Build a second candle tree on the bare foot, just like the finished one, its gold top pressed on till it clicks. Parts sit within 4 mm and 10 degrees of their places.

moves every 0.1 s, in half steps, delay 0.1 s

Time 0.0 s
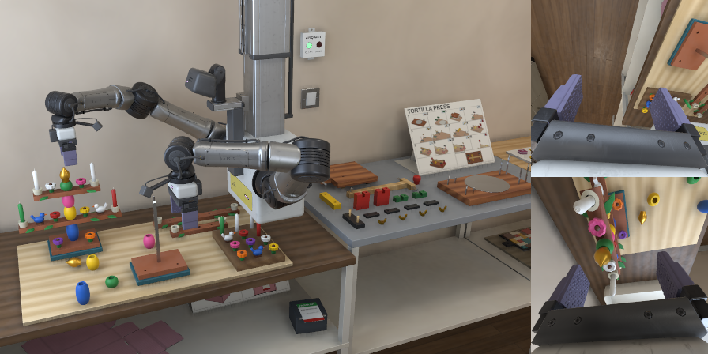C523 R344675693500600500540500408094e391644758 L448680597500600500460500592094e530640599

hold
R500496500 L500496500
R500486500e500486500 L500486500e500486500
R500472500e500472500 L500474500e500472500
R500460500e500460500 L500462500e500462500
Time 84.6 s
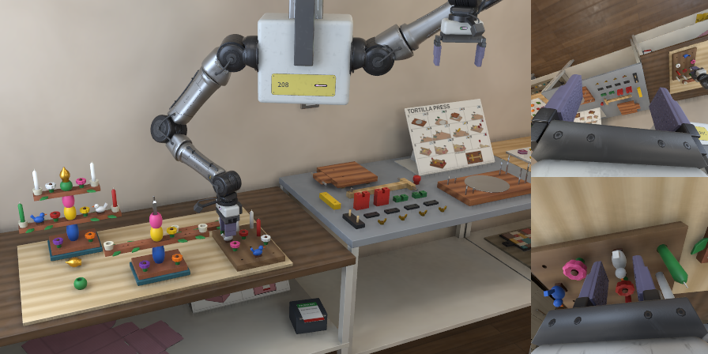C523 R469747703500600500460500592037e415671756 L626586635500600500401500511094e665546707

R500528500500500500477
R500516500
R500508500
hold
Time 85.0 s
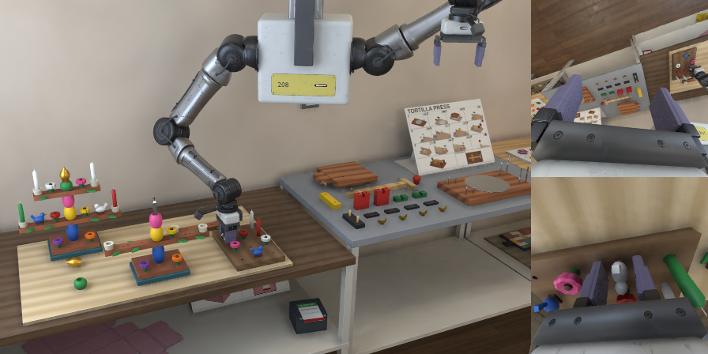C523 R469753703500600500460500592037e417673756 L626586635500600500401500511094e665546707

hold
hold
hold
hold
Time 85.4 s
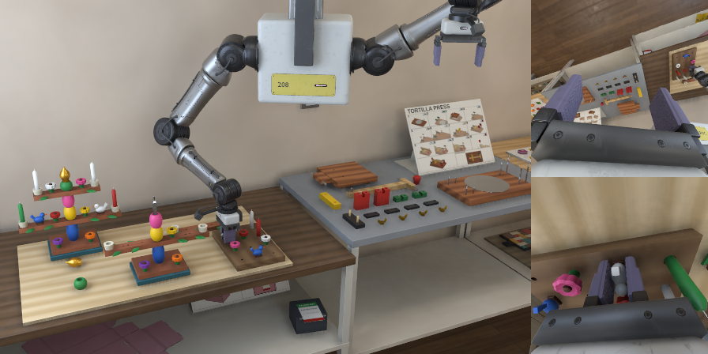C523 R469753702500600500460500592019e417673756 L626586635500600500401500511094e665546707

hold
R500486500
R500470500
R498456499e487488507
R496446499500502500500
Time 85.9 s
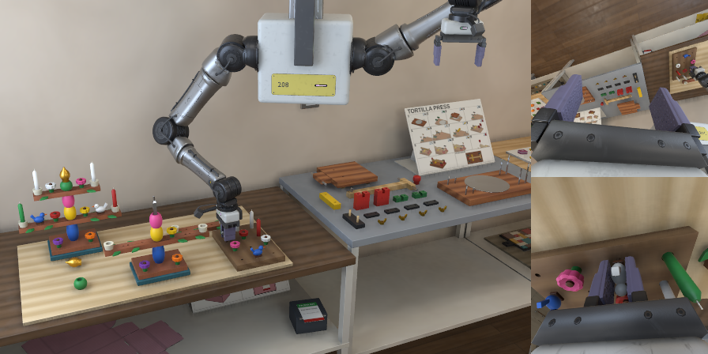C523 R469750702500600500460500592019e416672756 L626586635500600500401500511094e665546707

R484442495501520498500
R469440488501542498500
R458442482501556498500
R454442481500564497500
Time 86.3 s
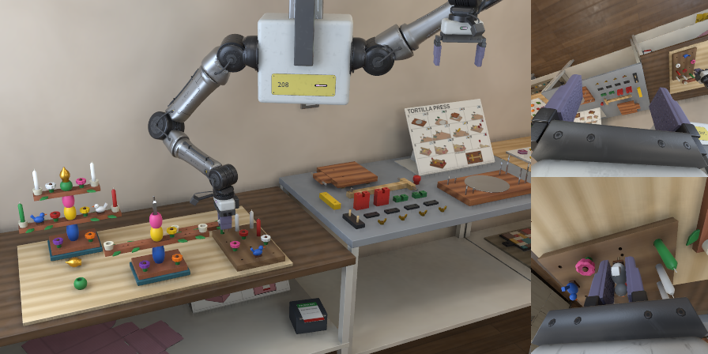C523 R465738701501600500475500597019e412668758 L626586635500600500401500511094e665546707

R452442479500566497500
R451444478500566497500e488482521
R452446476500566500500
R455448479500566500500
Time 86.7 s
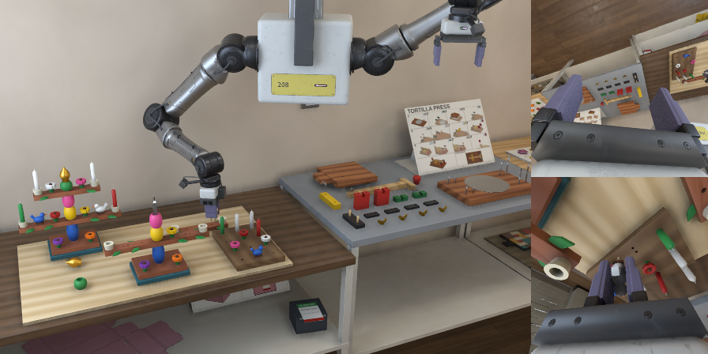C523 R455726697503600500522500598019e407663762 L626587635500600500401500511094e665546707

R461456478498566499500
R468470479498566499500
R478484480500566500500
R485494480500566500500
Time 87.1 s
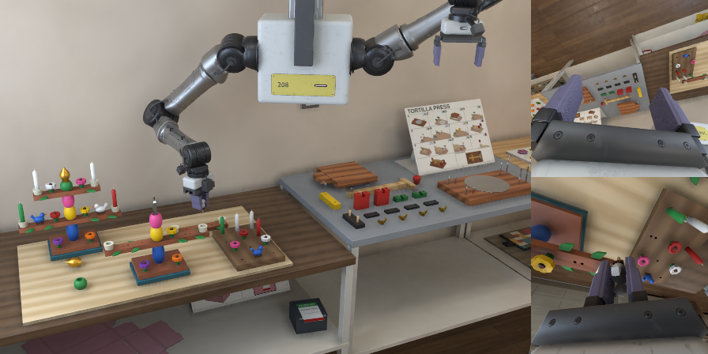C523 R447716692503600498566500575019e407662765 L626587635500600500401500511094e665546707

R488500480500566500500
R490504481500566500500e549542506
R491504480500566500500
R492502481500566500500
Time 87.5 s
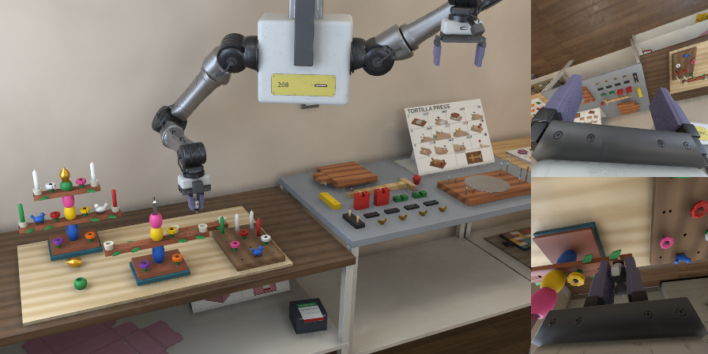C523 R444716688502600497593499535019e415669766 L626586635500600500401500511094e665546707

R490502481500566503500
R488502480500566503500
R491502480500566500500
R490502481498566499500
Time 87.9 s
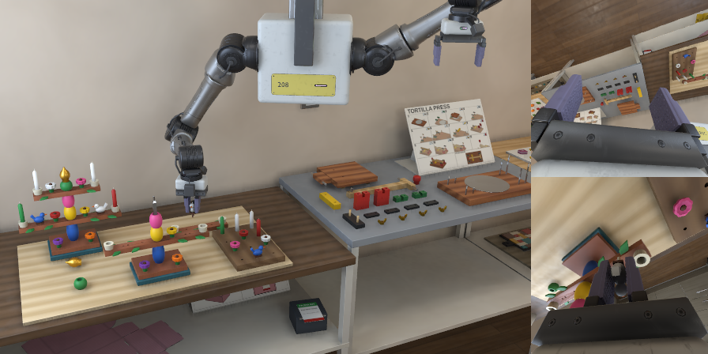C523 R442716684499600497599500487019e426677765 L626586635500600500401500511094e665546707

R490502481500566500500
R490504481502566501500
R491504480499566502500
R491504480499564502500
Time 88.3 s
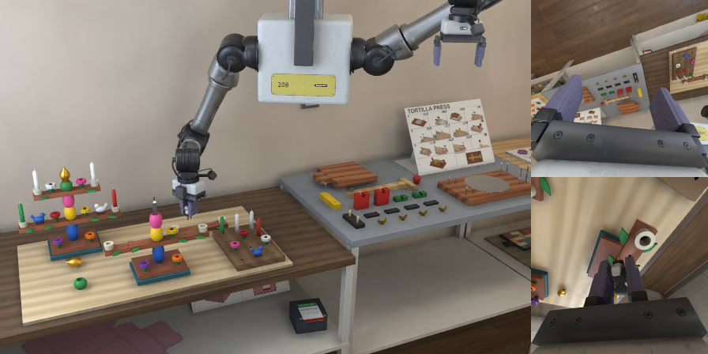C523 R440717680498600497581500442019e437684761 L626587635500600500401500511094e665546707

R492508481501560498500
R496516476501552498500
R502524478503538497500
R505526481503524497500
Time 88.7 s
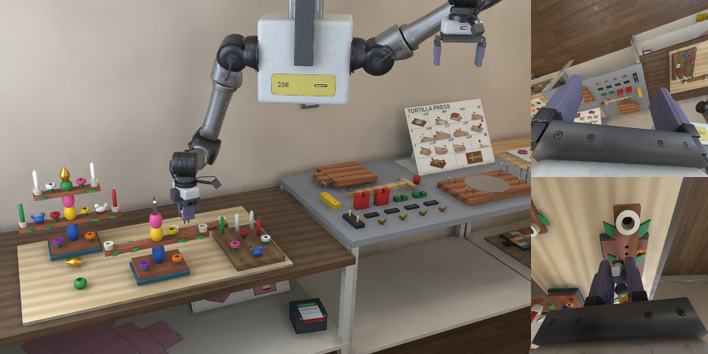C523 R438719675498600499548500412019e447689756 L626586635500600500401500511094e665546707

R503516487500512497500
hold
R500500500500500500500
hold
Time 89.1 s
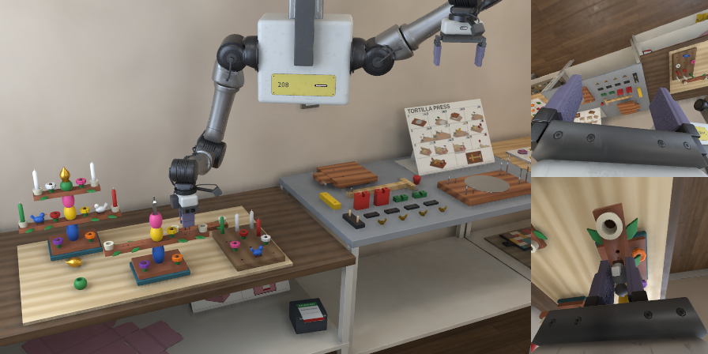C523 R439722672500600499538500407019e451690752 L626586635500600500401500511094e665546707

hold
R499504502501500498500
R500508503
R500510503501500496500
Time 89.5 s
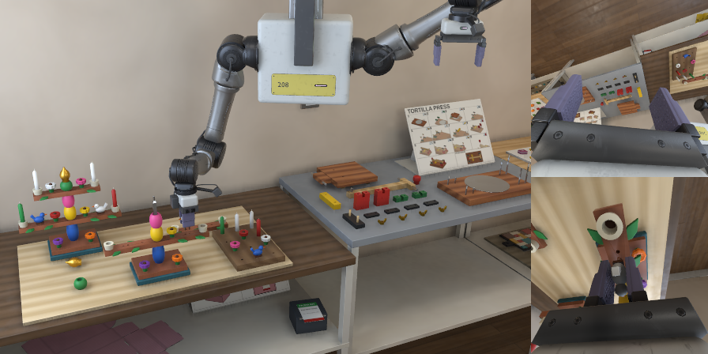C523 R439723672500600500538500407019e451690752 L626586635500600500401500511094e665546707

R502512501
R500512500
R500512500
R500512500
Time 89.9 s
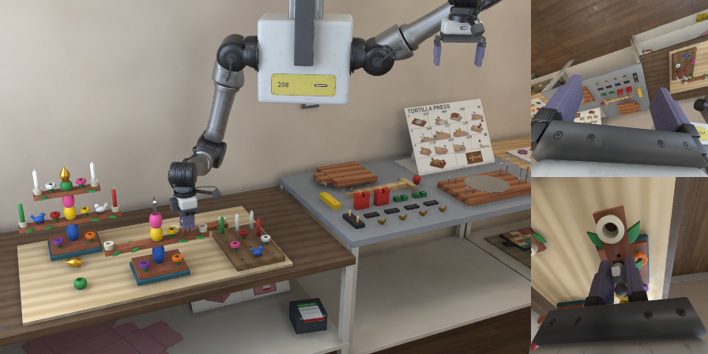C523 R439725673502600500538500407019e451690752 L626586635500600500401500511094e665546707

R500510500
R500510500
R500512500
R500512500500498500515
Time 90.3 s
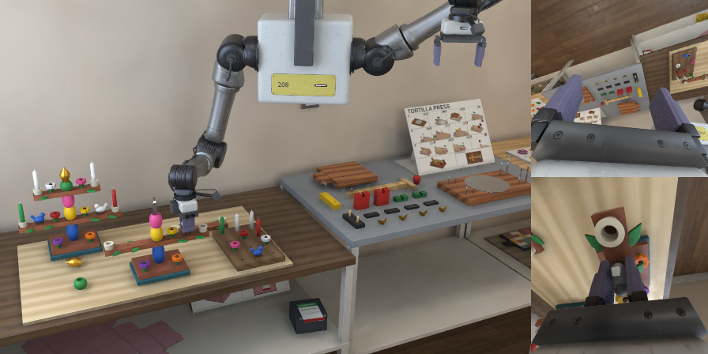C523 R439727673502600500538500407019e452690753 L626586635500600500401500511094e665546707

R500508500
R500504500500500500500
hold
hold
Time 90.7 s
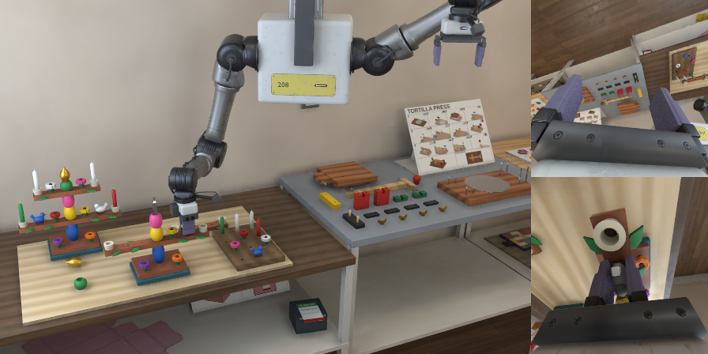C523 R439729673502600501539500408019e452690753 L626586635500600500401500511094e665546707

hold
hold
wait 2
R503486503500498500500
R508470506500494500500
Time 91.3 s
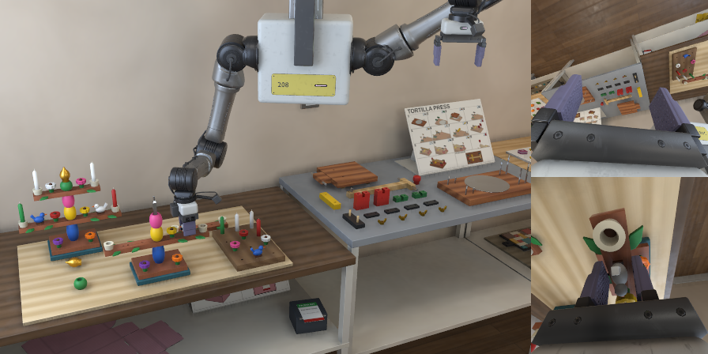C523 R439729673502600500538500408034e452691753 L626586635500600500401500511094e665546707

R522462518500484503500
R540464527498472506500
R563474543497456507500
R577484555494444508500
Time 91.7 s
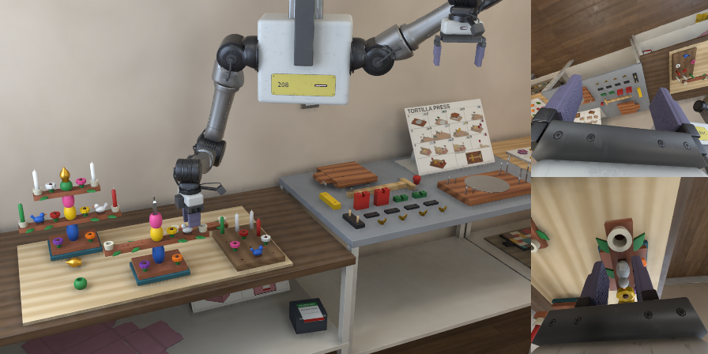C523 R444722676500600500549500413034e451690756 L626586635500600500401500511094e665546707

R584496561495438506500
R587506561497436503500
R587514558497436500500
R586522559501436498500
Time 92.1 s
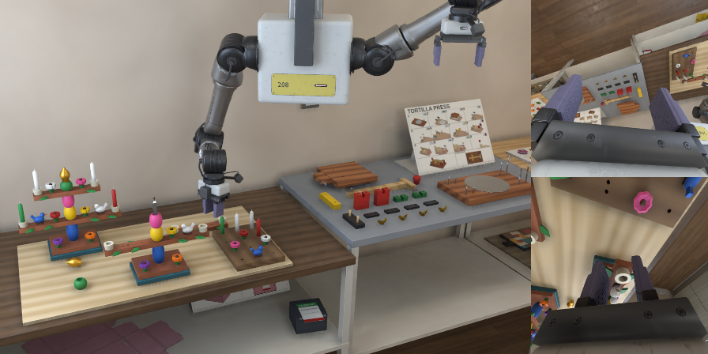C523 R461721688496600495581501442034e448686770 L626586635500600500401500511094e665546707

R586530562504436498500
R588536564504436498500
R586540565507440498500
R580542563508444499500
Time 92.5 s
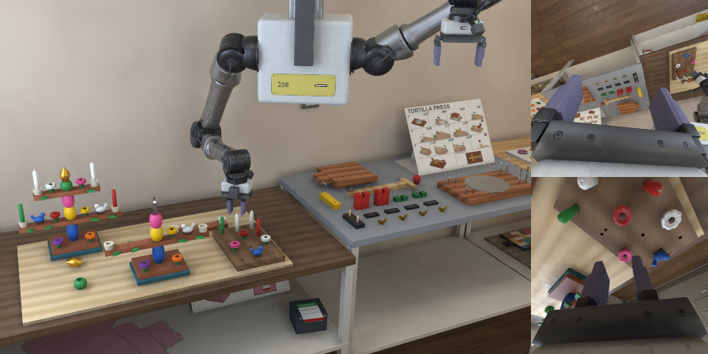C523 R479727701499600495599501486034e445682777 L626586635500600500401500511094e665546707

R566536551506454499500
R548526539506464499500
R526514521503480500500
hold
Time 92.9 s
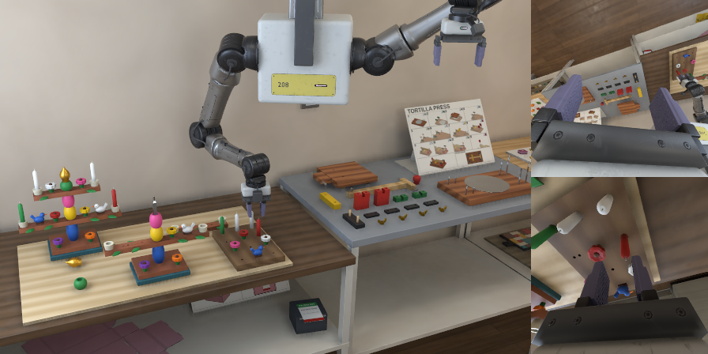C523 R494734713500600500598500521034e445682778 L626587635500600500401500511094e665546707

hold
hold
hold
R500514500
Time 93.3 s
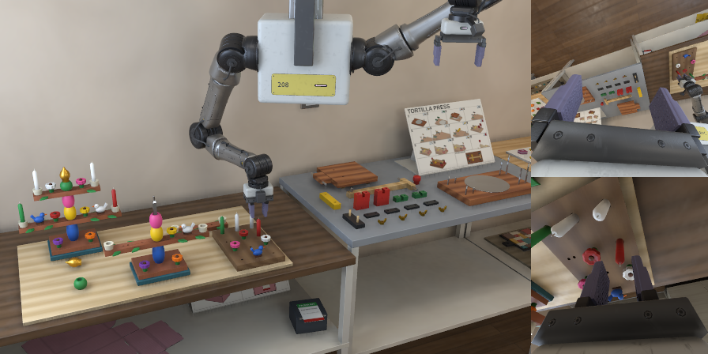C523 R495735714500600500597500523034e445682778 L626586635500600500401500511094e665546707

R500528500
R501538498
R501542498
R501540498
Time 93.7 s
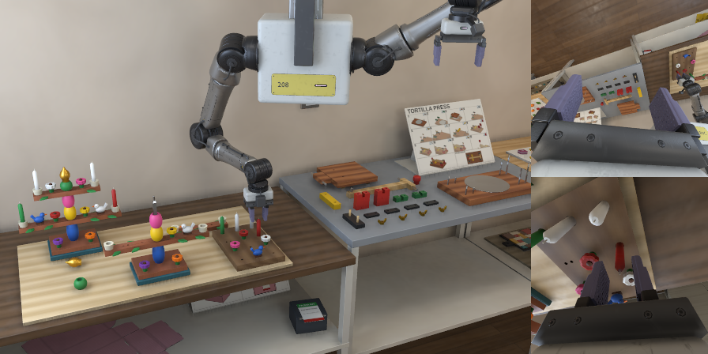C523 R495740713500600500597500523034e446682778 L626586635500600500401500511094e665546707

R500534500500500500475
R500520500
R500510500
hold
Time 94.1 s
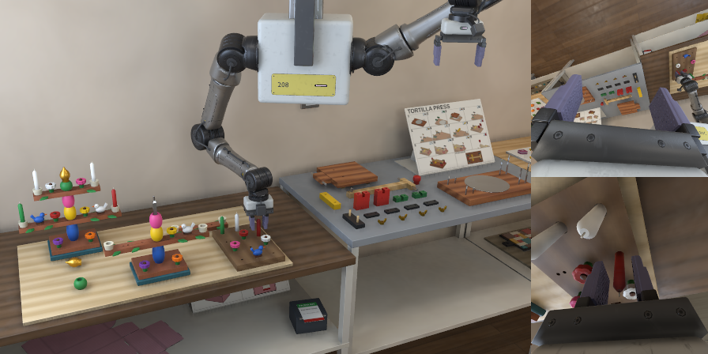C523 R495747713500600500597500523034e447683777 L626586635500600500401500511094e665546707

hold
hold
hold
hold
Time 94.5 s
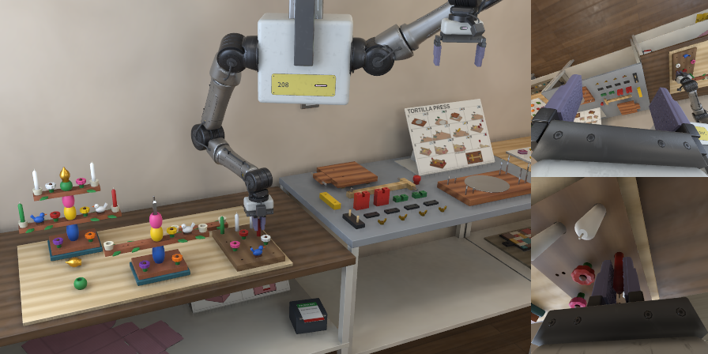C523 R495747713500600500597500523013e447683777 L626586635500600500401500511094e665546707

hold
R500486500
R500470500
R500454500
R497446497500498500500
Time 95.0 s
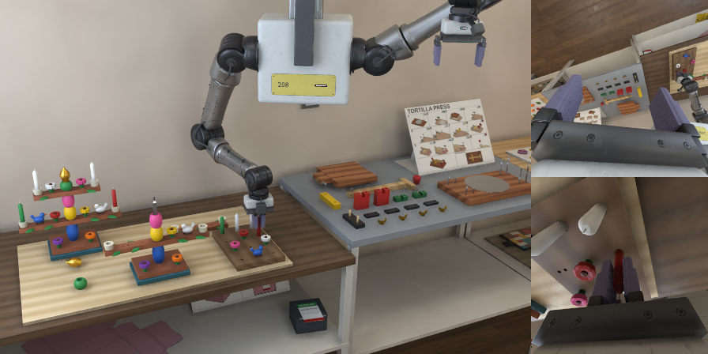C523 R495744713500600500597500523013e447683777 L626586635500600500401500511094e665546707

R481442476500486500500
R462440451500470500500
R444440429500456500500
R437442423500448500500
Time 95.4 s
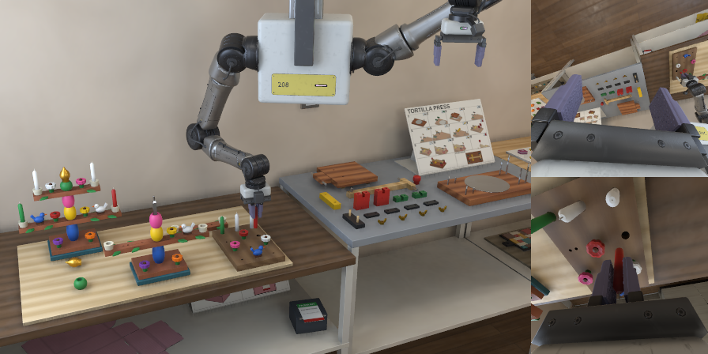C523 R491732709500600500594500534013e441682773 L626587635500600500401500511094e665546707

R427444425502444501500
R422442431502442501500
R415442436500440500500
R411446441500438500500
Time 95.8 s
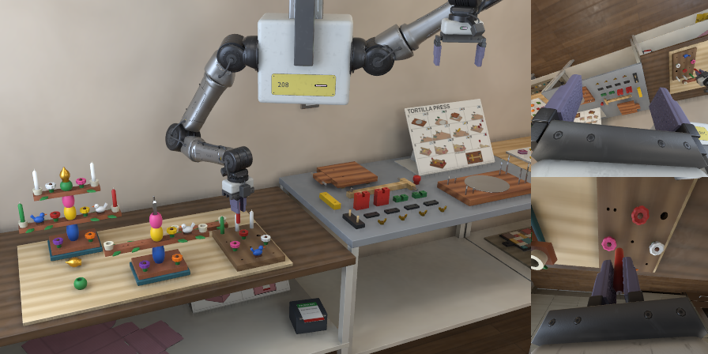C523 R476720693499600500573500568013e424678755 L626586635500600500401500511094e665546707

R409458447500444500500
R414474453500452500500
R428494462500466500500
R446508471500478500500
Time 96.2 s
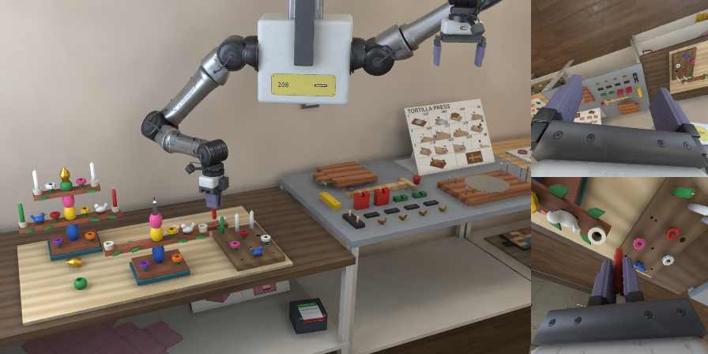C523 R458711681499600500540500592013e407665745 L626586635500600500401500511094e665546707

R471510484
hold
R500500500
hold
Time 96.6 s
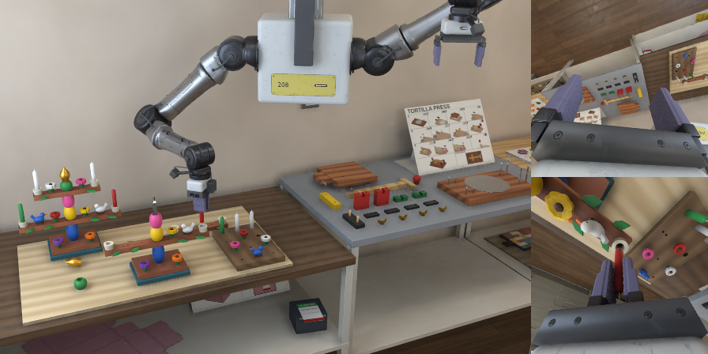C523 R450712677499600500531500595013e403660744 L626586635500600500401500511094e665546707

hold
R502504501
R503508500
R503510500498500499500
R503510500
